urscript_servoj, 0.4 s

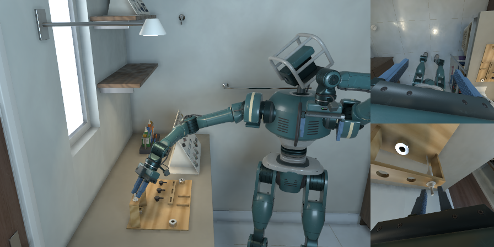R joints 35 71 -34 75 -126 56 -144, 528 -629 956, 50 -33 -80, 55 83 0, 26. L joints 134 22 -103 88 -50 97 -116, 411 68 1261, 0 0 -100, 0 -100 0, 110. Torso joints 446. Base. Camera 1551 -48 1683, -89 -31 -34, -32 95 -1
servoj([0.6057, 1.2439, -0.6007, 1.3089, -2.2042, 0.9811, -2.5082]) # right
rq_move(194) # right
servoj([2.3317, 0.3843, -1.7904, 1.5357, -0.8771, 1.6868, -2.0264]) # left
rq_move(0) # left
set_torso([0.446])
set_base([0.000, 0.000, 0.0000])

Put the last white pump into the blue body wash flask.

servoj([0.6128, 1.2299, -0.6041, 1.2866, -2.2083, 0.9739, -2.5209]) # right
rq_move(254) # right
set_base([0.000, 0.000, 0.0001])
